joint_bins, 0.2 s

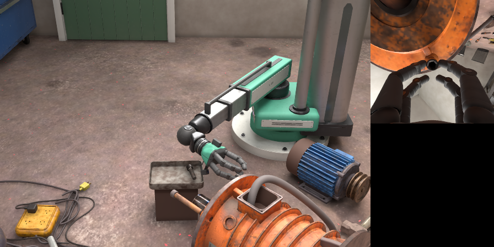R joints -57 107 107 82 -80 163, 252 746 309, -73 67 -14, -62 -73 -31, 22, tips 18 -18 147, 18 20 147, -18 15 146, -18 -15 146. Torso joints 13. Camera 349 1907 1184, 6 -86 -51, -100 -6 -1

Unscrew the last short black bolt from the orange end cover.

128 128 128 128 128 128 48 128 128 128 128 128 128 128 127 129 128 130 129 128
